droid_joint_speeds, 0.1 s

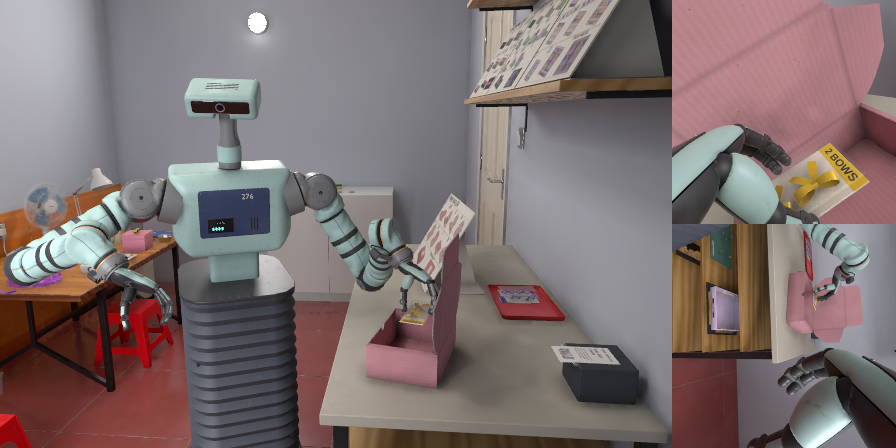R joints 27 63 -10 123 104 -75 -38, 464 -225 173, 54 2 -84, -3 100 0, 56, tips 13 5 105, 18 73 105, 4 74 105. L joints 11 29 13 131 53 -124 102, 442 382 117, 25 -16 -95, -63 -77 -4, 51, tips 12 -6 104, 18 -69 105, 3 -69 105. Torso joints 225. Base. Camera 1534 -150 573, -94 28 -20, 29 96 -2

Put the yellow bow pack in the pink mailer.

[-0.01, 0.01, 0.01, 0.03, -0.01, 0.00, 0.02, 0.30, 0.000, 0.000, 0.000, 0.000, 0.000, 0.000, 0.000, 0.000, 0.000, -0.31, 0.05, -0.39, -0.26, -0.78, 1.02, -0.19, 0.56, 0.000, 0.000, 0.000, 0.000, 0.000, 0.000, 0.000, 0.000, 0.000, 0.000, 0.000, 0.000, 0.00]
